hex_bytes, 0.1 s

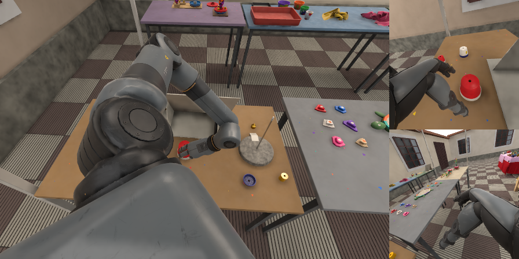R 503 402 -161, 7 67 74, 100 -6 -4, 96, tips 17 -13 122, 29 106 124, 6 107 125, -18 107 121. L -7 671 412, -15 91 39, 93 -1 37, 94, tips 17 8 123, 29 -102 125, 6 -102 125, -13 -40 66. Base. Head 56 52. Camera 776, 0 79 61, 100 0 0

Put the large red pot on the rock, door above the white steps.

8008008008008008000008008008008008008008008008008008008008057EF80380080080005E800800800800800800800800800800800800800800800800800
